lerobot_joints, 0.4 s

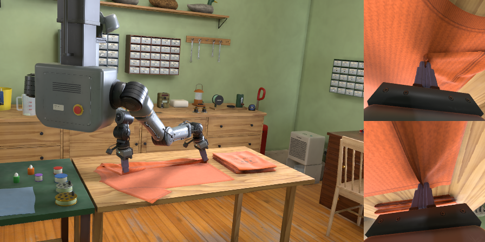R joints 43 10 1 48 29 -72 14, 686 -451 36, 26 -30 -92, 76 65 0, 3. L joints 83 -10 -113 102 -69 -20 161, 289 -108 35, 13 -8 -99, 64 77 2, 3. Torso joints 427. Base. Camera -1396 -862 692, 94 26 -20, 28 -96 7
{"right_j1.pos": 42.6, "right_j2.pos": 9.9, "right_j3.pos": 0.7, "right_j4.pos": 48.4, "right_j5.pos": 29.5, "right_j6.pos": -72.2, "right_j7.pos": 13.5, "right_grip.pos": 4, "left_j1.pos": 82.7, "left_j2.pos": -10.2, "left_j3.pos": -112.6, "left_j4.pos": 101.7, "left_j5.pos": -68.7, "left_j6.pos": -19.7, "left_j7.pos": 161.3, "left_grip.pos": 3, "t1.pos": 427.4, "forward.pos": 0.0, "left.pos": 0.0, "turn_left.pos": 0.0}

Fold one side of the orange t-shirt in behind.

{"right_j1.pos": 43.0, "right_j2.pos": 9.7, "right_j3.pos": 1.8, "right_j4.pos": 46.8, "right_j5.pos": 28.0, "right_j6.pos": -70.2, "right_j7.pos": 13.5, "right_grip.pos": 1, "left_j1.pos": 82.2, "left_j2.pos": -9.7, "left_j3.pos": -112.4, "left_j4.pos": 102.0, "left_j5.pos": -68.0, "left_j6.pos": -20.2, "left_j7.pos": 160.7, "left_grip.pos": 1, "t1.pos": 427.3, "forward.pos": 0.1, "left.pos": 0.1, "turn_left.pos": 0.0}
